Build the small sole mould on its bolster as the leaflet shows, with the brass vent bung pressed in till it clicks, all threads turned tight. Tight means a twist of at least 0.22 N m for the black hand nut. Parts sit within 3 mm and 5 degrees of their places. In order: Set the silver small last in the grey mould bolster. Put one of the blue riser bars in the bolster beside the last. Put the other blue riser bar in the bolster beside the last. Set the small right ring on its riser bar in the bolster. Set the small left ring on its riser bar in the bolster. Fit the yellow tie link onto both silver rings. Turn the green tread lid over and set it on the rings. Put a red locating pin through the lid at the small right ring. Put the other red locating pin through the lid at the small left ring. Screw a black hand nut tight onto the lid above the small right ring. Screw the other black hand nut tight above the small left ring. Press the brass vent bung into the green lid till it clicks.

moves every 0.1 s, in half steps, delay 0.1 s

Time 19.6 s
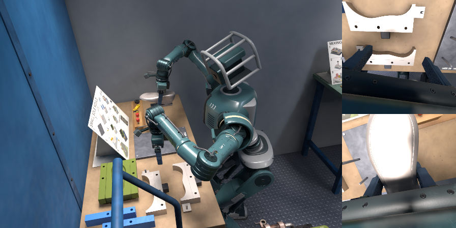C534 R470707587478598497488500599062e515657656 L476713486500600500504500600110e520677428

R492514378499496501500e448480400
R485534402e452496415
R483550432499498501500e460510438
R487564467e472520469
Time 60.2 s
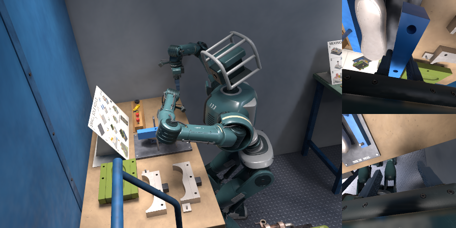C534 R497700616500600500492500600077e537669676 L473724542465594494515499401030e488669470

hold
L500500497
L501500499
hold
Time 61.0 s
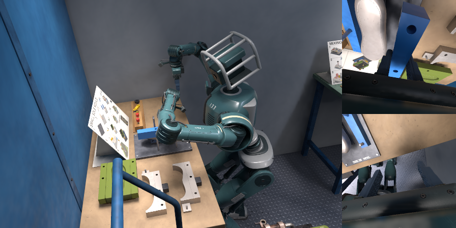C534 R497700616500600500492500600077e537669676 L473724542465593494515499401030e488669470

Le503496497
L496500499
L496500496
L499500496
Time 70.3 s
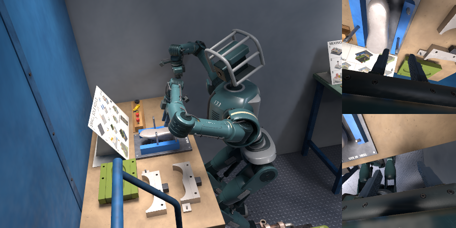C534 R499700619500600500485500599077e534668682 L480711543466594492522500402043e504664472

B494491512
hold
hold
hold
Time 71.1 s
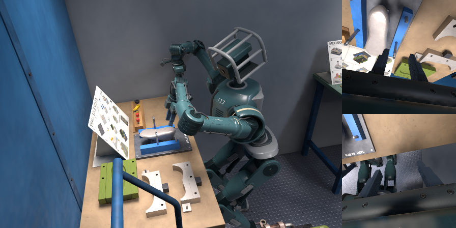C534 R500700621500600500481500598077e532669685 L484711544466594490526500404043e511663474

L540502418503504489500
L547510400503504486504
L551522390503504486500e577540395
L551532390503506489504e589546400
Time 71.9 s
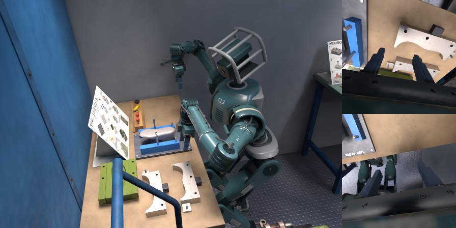C534 R500700621500600500481500598077e532669685 L503721504482598497520500402061e540681438

L541574414501504487500
L534578424500504489500
L526572441500504492500
L518560459500504494500
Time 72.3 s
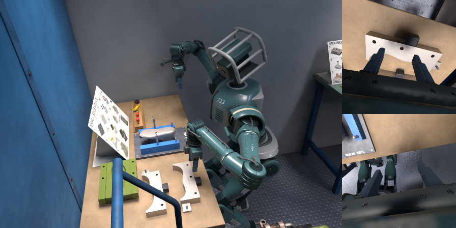C534 R500700621500600500481500598077e532669685 L511737486491600498516500401061e564694429

L511534477499502496500
hold
L500500500
hold
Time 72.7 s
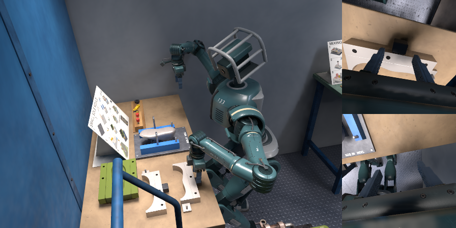C534 R500700621500600500481500598077e532669685 L514745480494600498515499401061e571697428

hold
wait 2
L499498499
hold
hold
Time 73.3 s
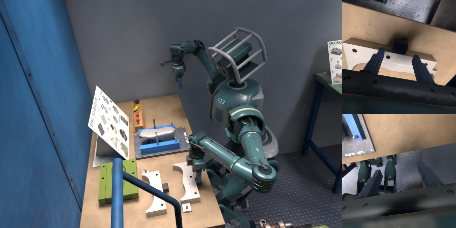C534 R500700621500600500481500598077e532669685 L514745480494600498515499401061e571697428

hold
L506518503500500500497
L511536503
L510542501500500500494
L504538501500500500494
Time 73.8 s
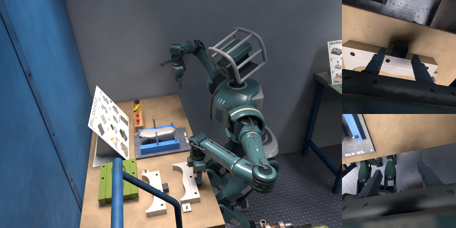C534 R500700621500600500481500598077e532669685 L515748480494600498515499401058e572697428

L500536500
L497532500
L493520499
L490508499
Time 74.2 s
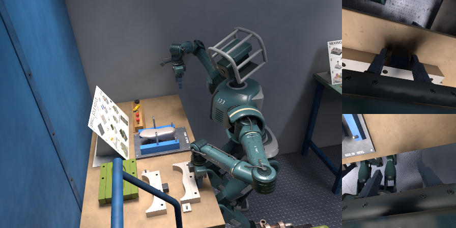C534 R500700621500600500481500598077e532669685 L515756480494600498515499401052e572698428

L493504499
hold
hold
L496498499501498501460
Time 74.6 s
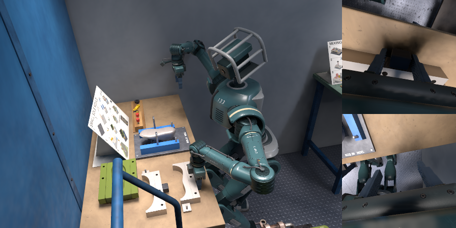C534 R500700621500600500481500598077e532669685 L514758480495600498514499401052e571698428

L496498499501498501460
L496498499499500501460
L496500499499500501462
hold
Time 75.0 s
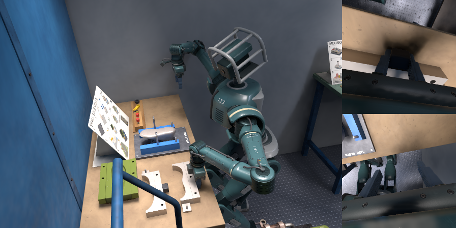C534 R500700621500600500481500598077e532669685 L514758480495600499515500401035e571698428

hold
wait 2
L497484500
L497466503
L489436517500490503500
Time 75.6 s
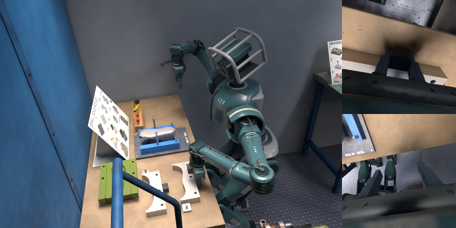C534 R500700621500600500481500598077e532669685 L514757480496600499515499401035e571698428

L480406537500480506500
L472396557500474506500e424462511
L466398571499468504500e401448520
L462404578499464504500e390440537
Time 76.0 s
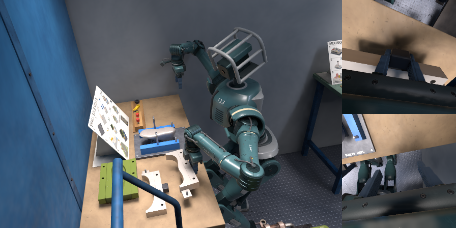C534 R500700621500600500481500598077e532669685 L510739489496600498531500405035e560694429

L459410586499464504500e391438547
L457418590500466506500e397436561
L455424593499466504500e404436571
L453432598499464504500e412438579
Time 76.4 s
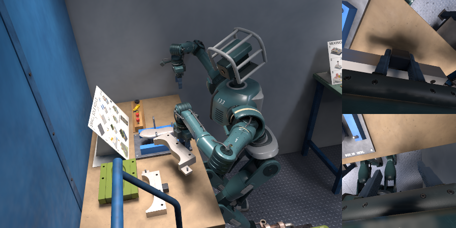C534 R500700621500600500481500598077e532668685 L501722507496600497556499417035e536681440

L453438600499462504500e424438588
L452446602499462504500e432444596
L450454603499462504500e440452599
L449462607499462504500e448458606
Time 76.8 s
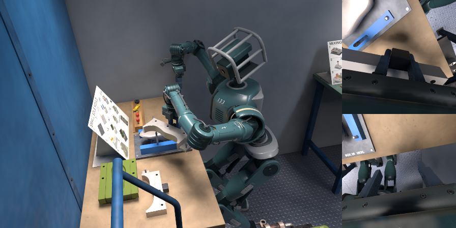C534 R500700621500600500481500598077e532668685 L491711530498600495578499437035e518669459

L448470609499460504500e457464610
L448480609499458504500e464472615
L448488609499456504500e470482617
L448498609499456504500e476490620
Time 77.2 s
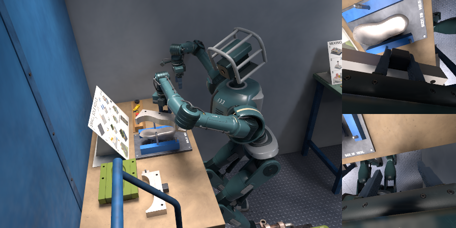C534 R500700621500600500481500598077e532669685 L480707554499600495593500464035e508662483

L449510607497454503500e483502624
L452526602497450503500e489514622
L457538590497452503500e493526612
L467540564497464503500e497528582
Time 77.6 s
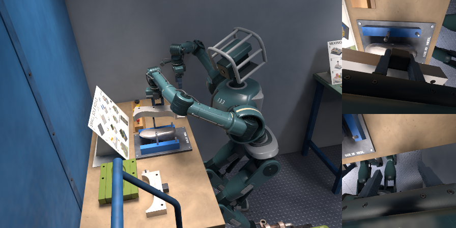C534 R500700621500600500481500598077e532668685 L470712577500600495600500500035e503663509

L479534535497478503500e500520551
L490516510496488501500e501510524
L497500497e501502510
Le501498504
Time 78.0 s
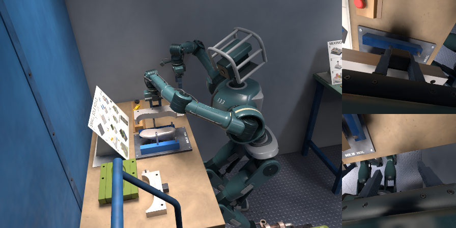C534 R500700621500600500481500598077e532669685 L466719585500600496599501515035e503669521

hold
L500494497494500500500
L500500494
L500506492494502500500
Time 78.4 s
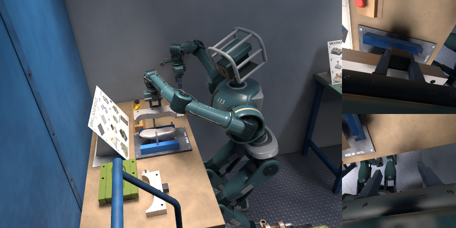C534 R500700621500600500481500598077e532668685 L466719584500600495599501515035e502669521

L500510492
L500512497
L501518499e499508499
L499524499e499508496
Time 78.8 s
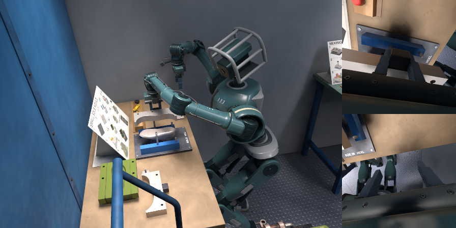C534 R500700621500600500481500598077e532668685 L466723584499600494599501515035e501671520

L497518497e501506499
L496502499e504502501
L497494497e506498500
L496494496e506496497
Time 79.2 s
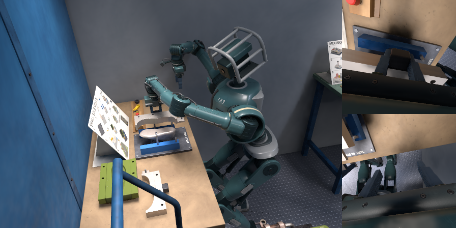C534 R500700621500600500481500598077e532668685 L466727584500600495599501515035e501672519

L499494496e506496497
Le503496497
L500494497
L501494499
L500494500
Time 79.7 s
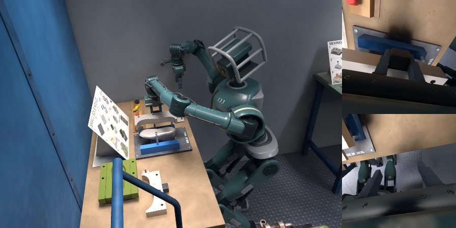C534 R500700621500600500481500598077e532668685 L466728584500600494599501515035e501672519

L497496500
L496496499
L496496496
L497496494
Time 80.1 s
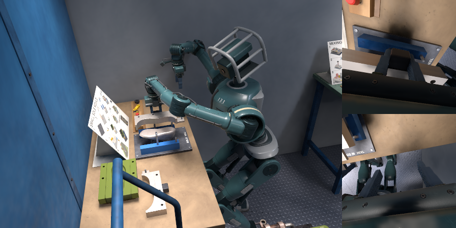C534 R500700621500600500481500598077e532668685 L466728584500600494599501515035e501673520

L499498493
L499500496
L499504499
hold
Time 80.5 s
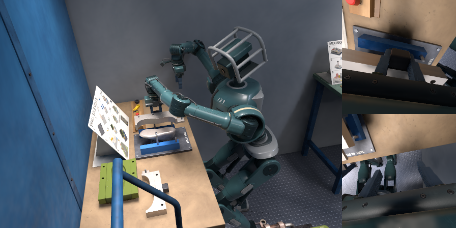C534 R500700621500600500481500598077e532668685 L466728584499600494599502514035e500673519

hold
L497500497
L497496497
hold
hold
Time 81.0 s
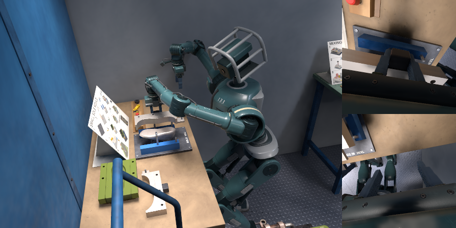C534 R500700621500600500481500598077e532668685 L466728584499600494599501515035e501673520

hold
L499496496e506494494
Le504496496
L500496497
hold
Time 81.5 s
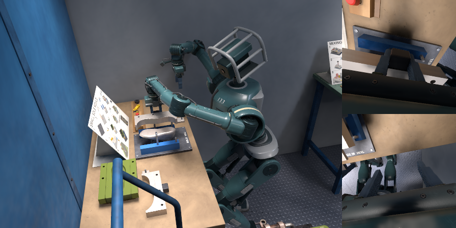C534 R500700621500600500481500598077e532668685 L466728584499600494599501514035e501672519

L500496500
L499496499
L497496500
L496496499
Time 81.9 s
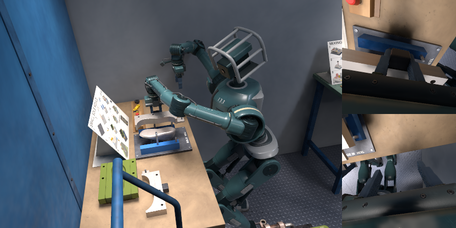C534 R500700621500600500481500598077e532668685 L466728584500600494599501515035e501673520

L496496496
hold
L497496494
L500496494
L501496496e504494496
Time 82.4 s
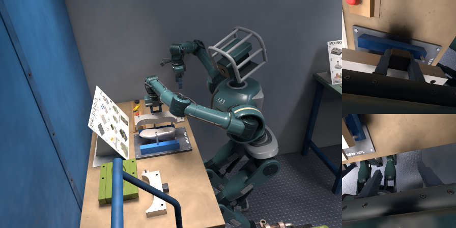C534 R500700621500600500481500598077e532668685 L466728584500600494599501515035e500673519

L500496497e506496500
L500496500e506498503
Le504502504
L497496500e506500503
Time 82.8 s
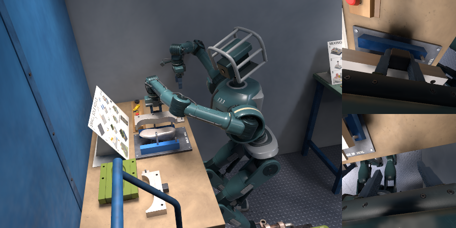C534 R500700621500600500481500598077e532668685 L466728584499600494599502514035e501672519

L496496499e506498503
L494496497e504498499
L496496496e504498496
L497496494e503498494
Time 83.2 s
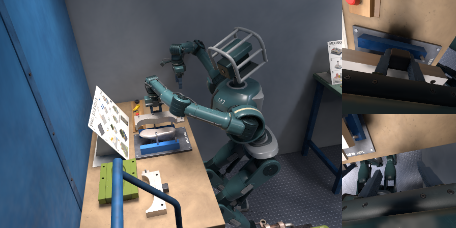C534 R500700621500600500481500598077e532668685 L466728584500600494599501515035e501673520

Le501496496
L500498494
L499500496e504498499
L497504497e506500500
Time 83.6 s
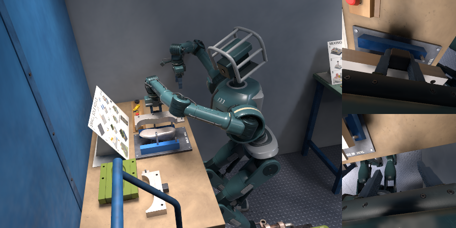C534 R500700621500600500481500598077e532668685 L466728584499600494599501514035e500673519

Le504500501
hold
hold
hold
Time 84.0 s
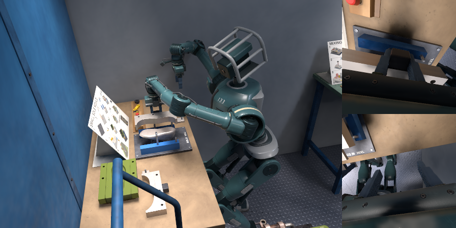C534 R500700621500600500481500598077e532668685 L466728584499600494599502514035e501672520

L497500497
L497496497
hold
L496496496
L497496494
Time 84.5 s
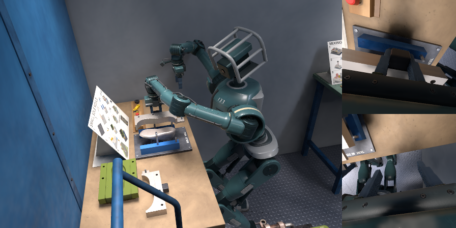C534 R500700621500600500481500598077e532668685 L466728584500600494599501515035e501672520

hold
L500496494
L501496496
L501496499
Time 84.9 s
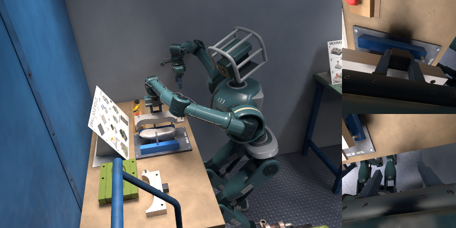C534 R500700621500600500481500598077e532668685 L466728584499600494599501514035e501672519

L500496500
L497496500
hold
L496496499
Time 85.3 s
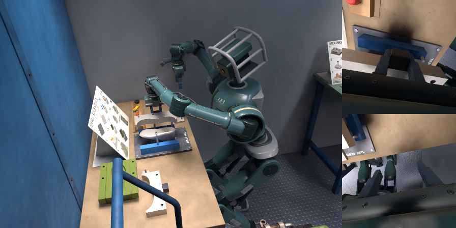C534 R500700621500600500481500598077e532668685 L466728584500600494599501515035e501672520

L494496497
L496496496
L497496494
L500496494
hold
L501496499
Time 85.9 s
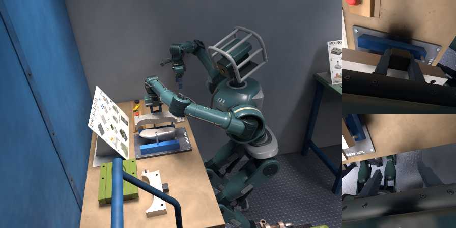C534 R500700621500600500481500598077e532668685 L466728584499600494599501514035e500672519

hold
L499496501
hold
L494496500
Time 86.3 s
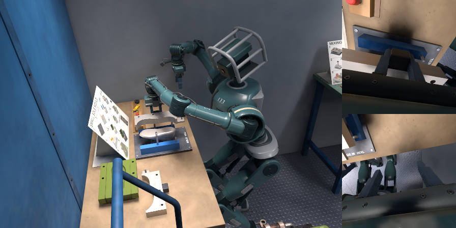C534 R500700621500600500481500598077e532668685 L466728584500600494599501515035e501673520

L494496497
L494496494
L496496493
L499496493
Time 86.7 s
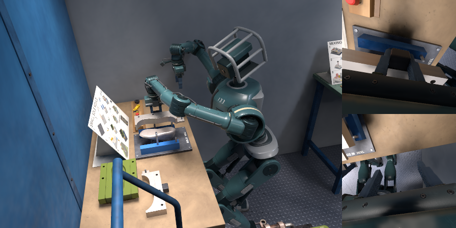C534 R500700621500600500481500598077e532668685 L466728584500600494599501515035e501673520

L501498493e506496492
L500500494e504500499
L497504497e504502501
hold
